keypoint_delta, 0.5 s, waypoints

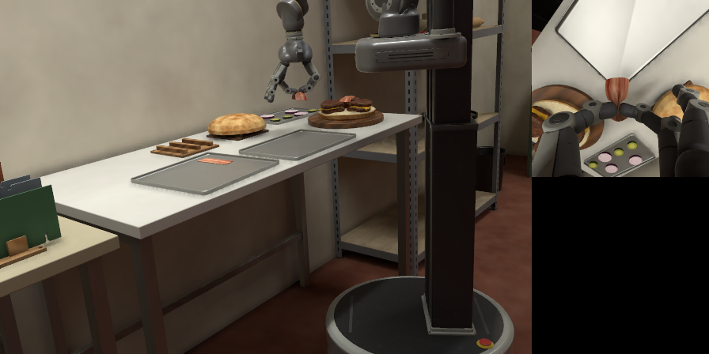R 87 260 1896, 0 100 -1, -100 0 -7, 1, tips 0 -17 158, 30 94 176, 0 8 161, -30 101 174. Base. Camera 1252, -2 28 96, 100 8 0

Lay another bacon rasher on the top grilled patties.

R633491657495500493505500505t500507496i500500500m500490494r500500500
